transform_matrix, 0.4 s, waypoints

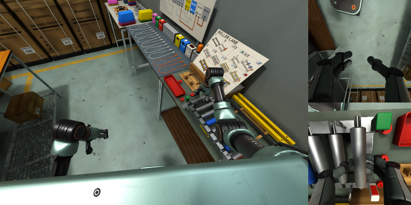R 567 -369 74, 0 0 -100, 93 36 0, 25, tips 0 -21 144, 12 21 146, -12 21 146. L 331 270 129, 21 0 -98, -15 99 -3, 36, tips 0 27 145, 12 -26 146, -12 -26 147. Base. Camera 124 -6 731, 55 -5 -83, -8 -100 0
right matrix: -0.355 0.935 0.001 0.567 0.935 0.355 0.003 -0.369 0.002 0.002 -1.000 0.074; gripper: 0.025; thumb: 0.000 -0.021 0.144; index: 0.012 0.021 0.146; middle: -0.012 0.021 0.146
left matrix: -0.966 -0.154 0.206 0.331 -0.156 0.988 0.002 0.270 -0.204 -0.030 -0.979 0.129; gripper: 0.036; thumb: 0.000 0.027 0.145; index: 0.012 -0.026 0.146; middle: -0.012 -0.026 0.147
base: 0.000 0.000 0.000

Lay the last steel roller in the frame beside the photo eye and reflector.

right matrix: -0.356 0.935 0.002 0.568 0.935 0.356 0.003 -0.376 0.002 0.003 -1.000 0.072; gripper: 0.010; thumb: 0.000 0.010 0.128; index: 0.012 -0.005 0.135; middle: -0.012 -0.005 0.136
left matrix: -0.968 -0.145 0.207 0.331 -0.148 0.989 0.000 0.270 -0.204 -0.030 -0.978 0.129; gripper: 0.035
base: 0.000 0.000 0.001
